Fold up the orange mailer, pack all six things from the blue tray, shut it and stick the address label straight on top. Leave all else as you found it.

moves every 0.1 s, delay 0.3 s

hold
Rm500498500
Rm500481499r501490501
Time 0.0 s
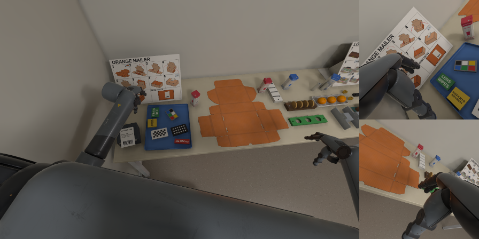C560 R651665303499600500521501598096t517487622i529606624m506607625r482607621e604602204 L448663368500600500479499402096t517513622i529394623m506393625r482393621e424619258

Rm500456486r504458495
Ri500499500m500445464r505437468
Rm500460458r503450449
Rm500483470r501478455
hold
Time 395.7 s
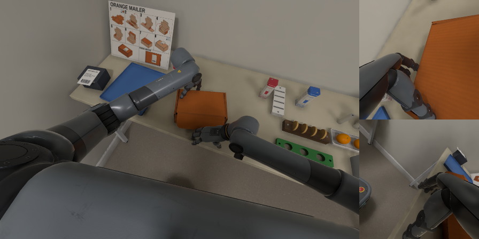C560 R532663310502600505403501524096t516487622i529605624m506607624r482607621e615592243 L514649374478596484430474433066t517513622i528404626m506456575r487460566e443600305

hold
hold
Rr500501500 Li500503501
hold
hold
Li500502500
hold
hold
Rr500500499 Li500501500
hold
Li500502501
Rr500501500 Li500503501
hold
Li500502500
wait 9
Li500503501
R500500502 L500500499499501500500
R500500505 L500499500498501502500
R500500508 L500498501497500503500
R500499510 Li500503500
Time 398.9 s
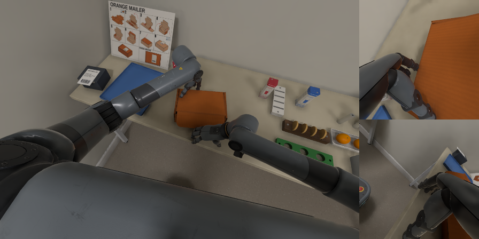C560 R532664313502600505403501524096t516487622i529605624m506607624r482607621e615592245 L514649375476595482431470434067t517513622i528402625m506456575r487460566e444598306

R501488514 L502499499498502503500i499507502
R501486514 L503499499497502504500
R501485513 L502500499497502504500
R501484511 L502500499497503503500t502498501
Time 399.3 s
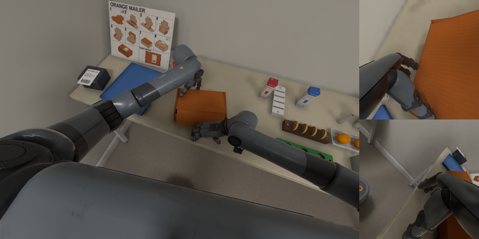C560 R532662316502600506403501523096t516487622i529605624m506607624r482606621e614592248 L514648375473594480432467435069t516513622i528401625m506456575r487460566e446597308

R501483509r500502499 L501500498497503503500
R501483509 L501500498497502503500t503496502
R500483509r500503499 L501501499497502503500i500504501
R500483509 L502501499497502503500t504495502
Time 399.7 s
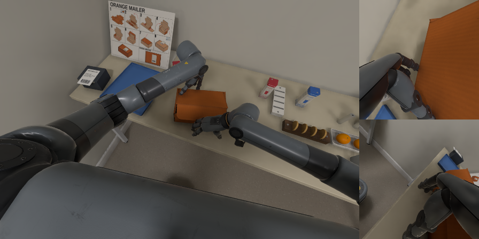C560 R532657320502600505403501523096t516487622i529605624m506607624r482606622e615589251 L514647376467591477433460438070t515516621i528402626m506456575r487460566e450594311

R500483510 L502501499498502503500t505494502
R500485512 L501502499498502503500t506493503i500503500
R500488514 L501502498498501502500i500502500
R501492516r500503499 Lt507491504i500501500
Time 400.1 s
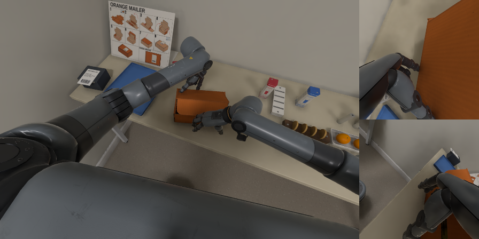C560 R533651323502600505403501523096t516487622i529605624m506607624r482607622e615587253 L515646376460588474434452442070t514516620i528403626m506456575r487460566e455590313

R501495516500501501500 L501503497500500499500t508490504
R500496512
Rr500503498 Lt509490504
Lt508489504
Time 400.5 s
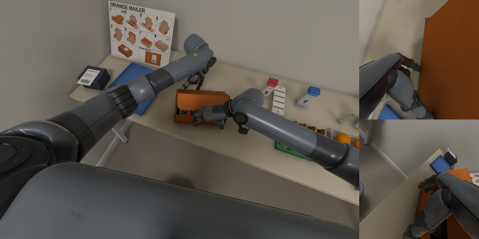C560 R533647328502600505403501523096t516487622i529605624m506607624r482606622e614586257 L515645377456585472435448445070t514516620i528403626m506456575r487460566e458588314

Rr500503498 Lt508489504
hold
Lt507489504
hold
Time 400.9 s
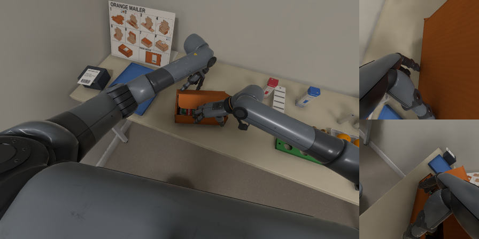C560 R533647329502600505403501523096t516487622i529605624m506607624r482607621e614586257 L515645377457586472434449445069t517515621i528402626m506456575r487460566e457589314

Rr500504499
Lt506489503
hold
Rr500502500 Lt505490503
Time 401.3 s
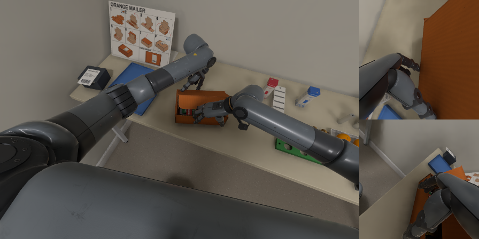C560 R534647329502600505403501523096t516487622i529605624m506607624r482607621e614586257 L515645377457586472434449445068t518514622i528402626m506456575r487460566e457589314

Lt503494502
Rr500501500 Lt502494502
Lt502495501
Rr500500499 Lt501496501
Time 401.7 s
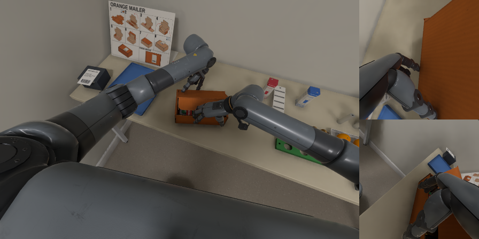C560 R533647330502600505403501523096t516487622i529605624m506607624r482609621e614586257 L515645376457586472434449444064t520509623i528403626m506456575r487460566e457589314

Rr500499500 Lt501497501
Lt500497501
R500499501 Lt500498501
Lt500498500
Lt499499500
Lt499499500
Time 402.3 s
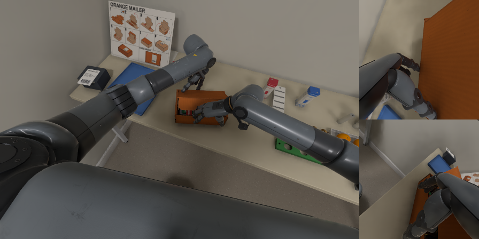C560 R533647330502600505403501523096t516487622i529605624m506607624r482608621e614586257 L515645376457586472434449444064t519510623i528403626m506456575r487460566e457589314

L500503499t499499500
Lt499500500
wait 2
Rr500499500 Lt499500500
Lt500501500i500500499
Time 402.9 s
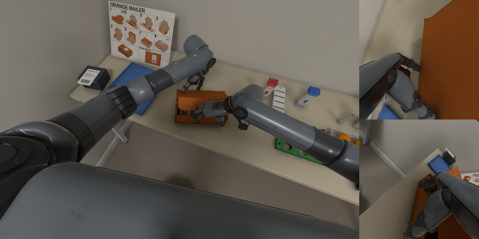C560 R533647330502600505403500523096t516487622i529605624m506607624r482608621e614586257 L515645376457586472434449444065t517512622i528403626m506456575r487460566e457589314

Li500500499
Li500500501
Li500501501
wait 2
Lt501500500i500499499
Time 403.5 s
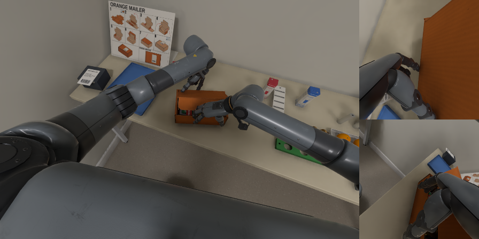C560 R533647329502600505403500523096t516487622i529605624m506607624r482607621e614586257 L515645376457586472434449444067t516512622i528402626m506456575r487460566e457589314

Li500496499
Li501494498
Li501493498
Li501492497
Li501492497
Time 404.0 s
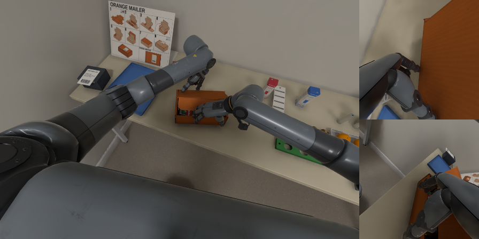C560 R533646330502600505403500523096t516487622i529605624m506607624r482607621e614586257 L515646376457586472434449444067t517513622i528402626m506456575r487460566e457589314

Rr500501501 Lt501499500
Li500496499
Rr500501500
Lt501498500i500497499
Lt502498500
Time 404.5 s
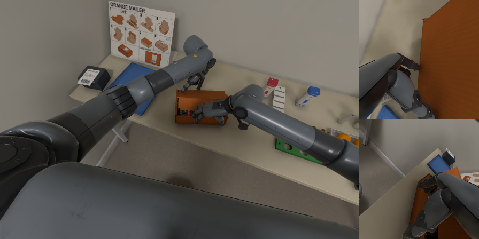C560 R533647330502600505403500523096t516487622i529605624m506607624r482607622e614586257 L515646376457586472434449444069t517513622i529398625m506456575r487460566e457589314

hold
Rr500501499 Lt502496501
Lt502495502
Lt503494502
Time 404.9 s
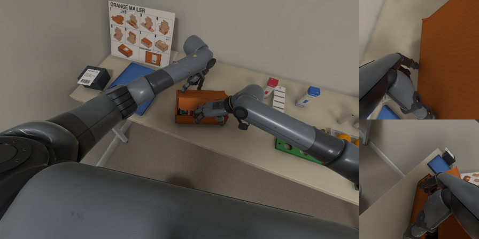C560 R533647330502600505403500523096t516487622i529605624m506607624r482607622e614586257 L515646376457586472434449444071t517512621i529394624m506456575r487460566e457589314

hold
Rr500502499 Lt503496501
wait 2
R501500502500499500500 L499503499503496496500
R502500503500498500500 L497505498505491493500
R503499504500498500500 L496505498505492494500
R503499504500498500500r500502500
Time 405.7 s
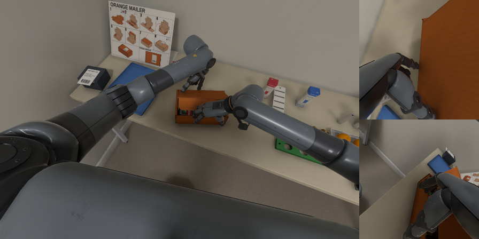C560 R533647330502600505403501523096t516487622i529605624m506607624r482606621e614586258 L515645376458586472434450444069t517511622i529394624m506456575r487460566e456590313

R503499504500498500500
Rr500502500
Lt501498500
hold
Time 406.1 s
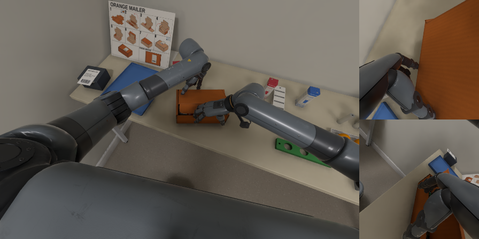C560 R535647331502600505402501519096t516487622i529605624m506607624r482607621e614585259 L515646376465590474436457436068t518509622i529394624m506456575r487460566e452593311

Rr500502499
Li500501500
L499502499501499498500
L498504498503499495500t500498501
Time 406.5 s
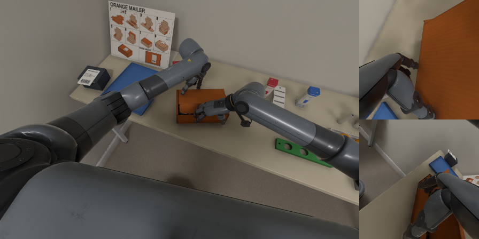C560 R535646331502600504402501519096t516487622i529605624m506607624r482607621e614585259 L514646376465590473436457436068t518509622i529394623m506456575r487460566e452593311

L497505497505498494500
hold
hold
Rr500503499
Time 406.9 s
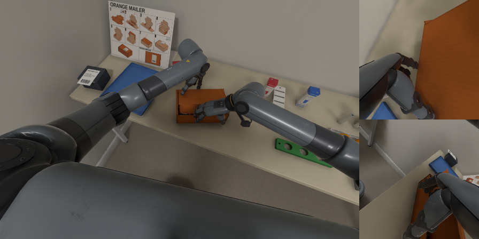C560 R535647331502600504402501518096t516487622i529605624m506607624r482607621e614585259 L514647376469592475435461435068t517510622i529395623m506456575r487460566e448595310

hold
hold
Li500501500
R500499502 Lt502498500i500502500
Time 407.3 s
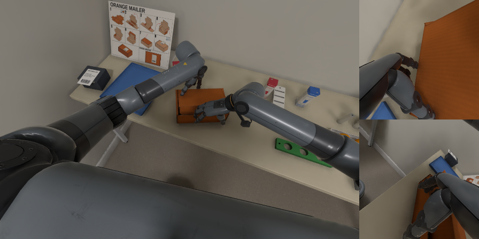C560 R535647331502600504402501518096t516487622i529605624m506607624r482607621e614585259 L514647376471593476436463433068t517509622i529394623m506456575r487460566e448596309

Li500503501
Rr500503499 Li500504501
Lt502498501i500506502
Li499508502
Li499509503
Li499510503
Rr500504499 L499503498i499511503
Li499511503
Li499511502
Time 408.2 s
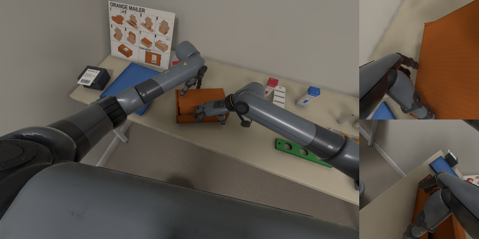C560 R535647331502600504402501518096t516487622i529605624m506607624r482607621e614585259 L514647376471593477436463433068t517511622i529397624m506456575r487460566e448596309

hold
Rr500502499 Lt501497500
hold
Rr500501499 Li499510502
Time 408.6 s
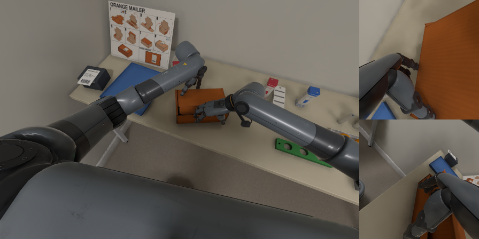C560 R535647331502600505402501518096t516487622i529605624m506607624r482608621e614585259 L514647376471593477436463433067t517511622i528400625m506456575r487460566e448596309

Lt501496501
hold
hold
hold
Li499510502
hold
hold
Rr500501499
hold
hold
hold
hold
Rr500502500
hold
Rr500502500
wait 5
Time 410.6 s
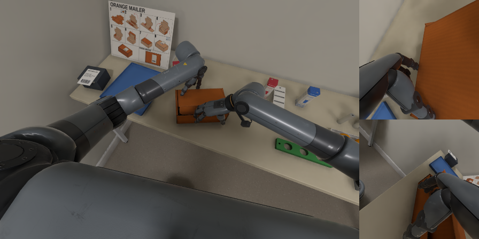C560 R535647331502600505402501518096t516487622i529605624m506607624r482607621e614585259 L514647376471593477436463433066t517511622i528400625m506456575r487460566e448596309

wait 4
R505497497500497500500 L496506498503495495500t500497501
R509494493500493500500 L493508498507491491500
R508491490500494501500 L492510497510492489500
R504489488500497500500 L493510496511496489500
R502487486r500499500 L495507497508499492500t500498500
R501486488500499500500 Lt500498500i500502500
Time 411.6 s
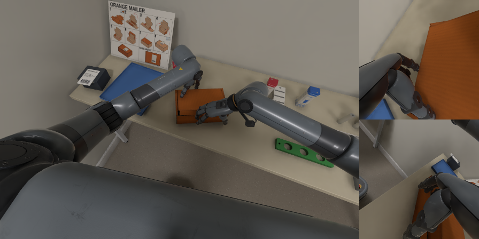C560 R537644328501600505401500511096t516487622i529605624m506607624r482608621e616583257 L513649375482597483439475424063t517510622i528407626m506456575r487460566e442601304

R501492493 L499503500t500498500i500501500
hold
R500500500
hold
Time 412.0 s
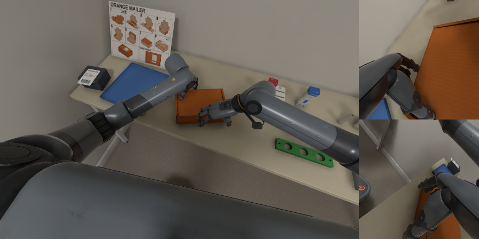C560 R538639324501600506400500509096t516487622i529605624m506607624r482607621e619580255 L512650375489599489439485422061t518510622i528408626m506456575r487460566e438604300

Lt499498500i500500501
Li500499500
Li500499499
Li500499499
Li500496498
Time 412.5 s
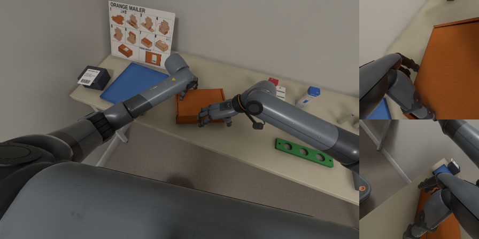C560 R538639324501600505400500509096t516487622i529605624m506607624r482607621e619580255 L512650375489599489439484422062t518510622i528406627m506456575r487460566e438604300

Li500494498
Li501492497
Li501491497
Li501491497
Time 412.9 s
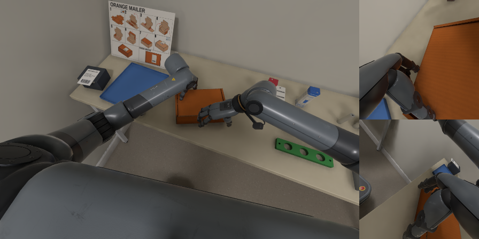C560 R538639324501600505400500509096t516487622i529605624m506607624r482607621e619580255 L512650375489599489439485422063t518510622i528404626m506456575r487460566e438604300

Li501492497
Li500494498
Li500496499
hold
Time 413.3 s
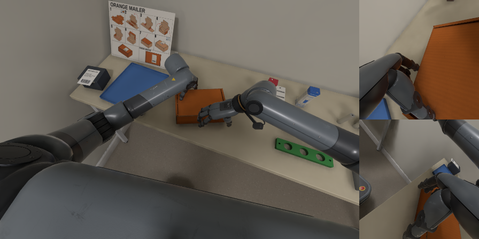C560 R538639324501600505400500509096t516487622i529605624m506607624r482607621e619580255 L512650375489599489439484423066t517510622i529399625m506456575r487460566e438604300

hold
hold
hold
hold
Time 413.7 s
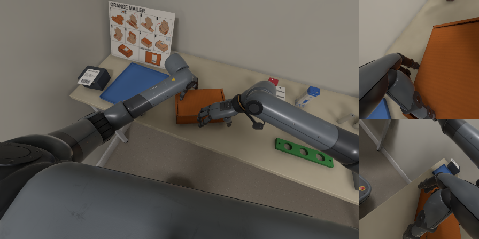C560 R538639324501600505400500509096t516487622i529605624m506607624r482607621e619580255 L512650375489599489439484423068t517510622i529395624m506456575r487460566e438604300

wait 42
R509494507501507503500 L498483502498500502500
R519488514503514506500 L495464501497499503500
R523485517504517508500 L487457493502499499500t500502501
R523484516504517508500 L477464481507498495500t500504500
R521484516504517508500 L469469473511497492500t500504500
R520484516504517508500 L466472469512497490500
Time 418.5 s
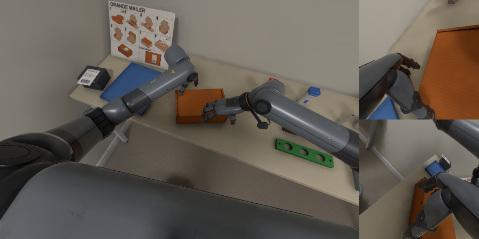C560 R544635328494599509404492525096t516487622i529605624m506607624r482607621e622578248 L509639374488598488440483422067t517509622i529395624m506456575r487460566e435602301

R522485517504517508500 L465474468513497489500e454508453
R523486516504517507500 L466474469513497490500
R523486516504517507500 L467473468513497490500
R521485516504516508500 L469475470512497490500
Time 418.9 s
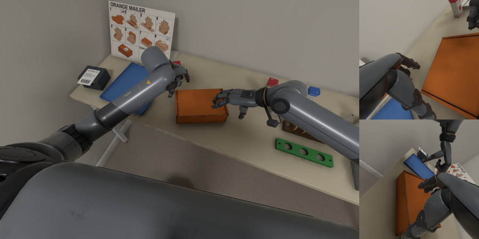C560 R553628336486598517415479548096t516487622i529605624m506607624r482607621e625575241 L497626362502600505442505419071t517513622i529395624m506456575r487460566e417606285

R521485517504516508500 L480485481508498494500
R521485517504517508500 L492495494503499498500
R523486517504517508500
R522488516504516507500
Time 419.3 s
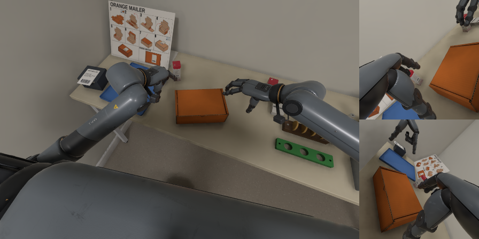C560 R562622344480594526432467566096t516487622i529605624m506607624r482607621e626574236 L485616352514597522447526419071t517513622i529395624m506456575r487460566e404607264

R513492510503510504500
hold
hold
hold
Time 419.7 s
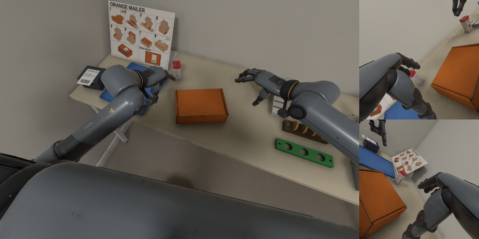C560 R570617349477591535451458576096t516487622i529605624m506607624r482607621e625577231 L485616352514597522448526419071t517513622i529395624m506456575r487460566e404606263

hold
hold
hold
hold
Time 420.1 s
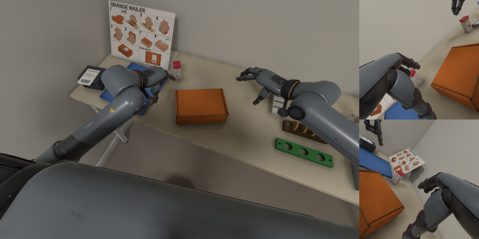C560 R570616350478591536451458576096t516487622i529605624m506607624r482607621e625577231 L485616352514597522448526419071t517513622i529395624m506456575r487460566e404606263

R500500500
hold
hold
hold
hold
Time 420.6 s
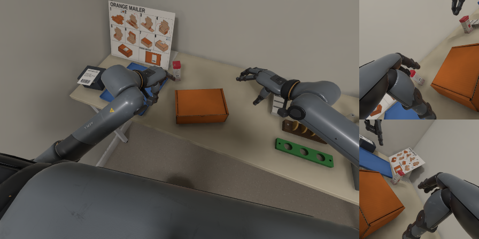C560 R570616350478591536451458576096t516487622i529605624m506607624r482607621e625577231 L485616352514597522448526419071t517513622i529395624m506456575r487460566e404606263

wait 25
Rr500497501
Rr502479500
Rr505444484
Rr505440459
Rr502461452
Rr500488466
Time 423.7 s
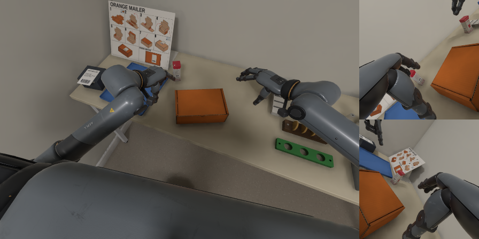C560 R570616350478591536451458576096t516487622i529605624m506607624r483591622e625577231 L485616352514597522448526419071t517513622i529395624m506456575r487460566e404606263

Rr500499484
Rr500500493
hold
Rr500500499 B500500501
